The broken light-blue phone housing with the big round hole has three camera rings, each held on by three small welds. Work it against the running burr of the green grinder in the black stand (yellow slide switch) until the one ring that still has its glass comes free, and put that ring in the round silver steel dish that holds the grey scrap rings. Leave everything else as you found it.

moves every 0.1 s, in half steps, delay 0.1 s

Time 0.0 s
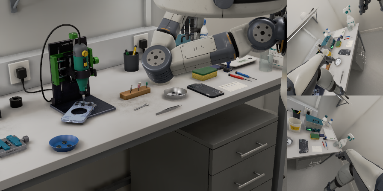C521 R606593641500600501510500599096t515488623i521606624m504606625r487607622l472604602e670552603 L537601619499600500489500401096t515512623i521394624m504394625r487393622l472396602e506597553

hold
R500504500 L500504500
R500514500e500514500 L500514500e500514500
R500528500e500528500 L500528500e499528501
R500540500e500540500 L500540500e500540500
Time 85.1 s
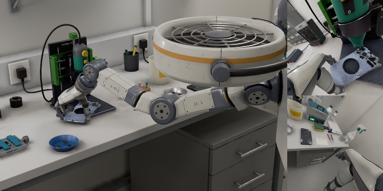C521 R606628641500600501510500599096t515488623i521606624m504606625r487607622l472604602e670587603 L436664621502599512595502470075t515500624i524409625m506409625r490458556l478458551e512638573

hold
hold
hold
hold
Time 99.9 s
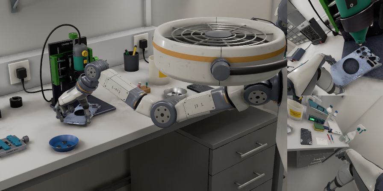C521 R606628641500600501510500599096t515488623i521606624m504606625r487607622l472604602e670587603 L436664617501600509596502471075t515500624i524409625m506410625r490457556l478458551e512640571

hold
hold
hold
hold
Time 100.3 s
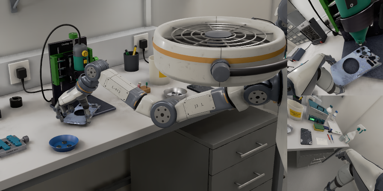C521 R606628641500600501510500599096t515488623i521606624m504606625r487607622l472604602e670587603 L436664617501600509596502471075t516500625i524409625m506410625r490457556l478458551e512640571

hold
hold
hold
hold
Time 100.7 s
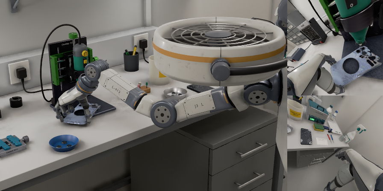C521 R606628641500600501510500599096t515488623i521606624m504606625r487607622l472604602e670587603 L436664617501600509596502471075t516500625i524409625m506410625r490457556l478458551e512640571

hold
hold
hold
Lt501471499i499516500
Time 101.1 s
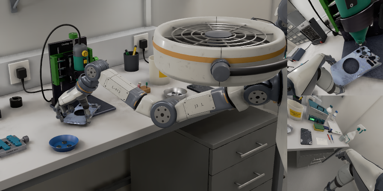C521 R606628641500600501510500599096t515488623i521606624m504606625r487607622l472604602e670587603 L436664617501600509596502471075t516500625i524409625m506410625r490457556l478458551e512640571

hold
hold
hold
hold
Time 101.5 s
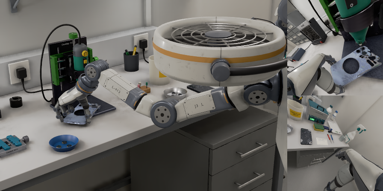C521 R606628641500600501510500599096t515488623i521606624m504606625r487607622l472604602e670587603 L436664617501600509596502471075t516500625i524409625m506410625r490457556l478458551e512640571

hold
hold
hold
Lt500471498
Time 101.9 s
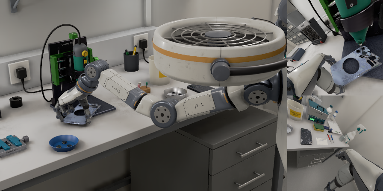C521 R606628641500600501510500599096t515488623i521606624m504606625r487607622l472604602e670587603 L436664617501600509596502471075t516500625i524409625m506410625r490457556l478458551e512640571

hold
hold
hold
hold
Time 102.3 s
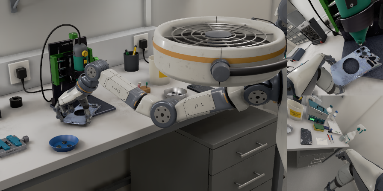C521 R606628641500600501510500599096t515488623i521606624m504606625r487607622l472604602e670587603 L436664617501600509596502471075t515500624i524409625m506410625r490457556l478458551e512640571

hold
hold
hold
hold
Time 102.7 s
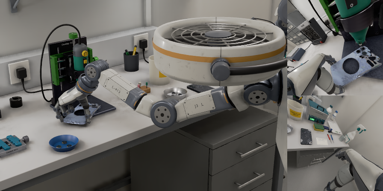C521 R606628641500600501510500599096t515488623i521606624m504606625r487607622l472604602e670587603 L436664617501600509596502471075t515500624i524409625m506410625r490457556l478458551e512640571

hold
hold
hold
L497502497504500499500
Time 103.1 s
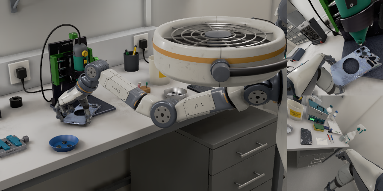C521 R606628641500600501510500599096t515488623i521606624m504606625r487607622l472604602e670587603 L436664617501600509596502471075t515500624i524409625m506410625r490457556l478458551e512640571

L494504497508500497500
L494502497
L496502499
L493502499
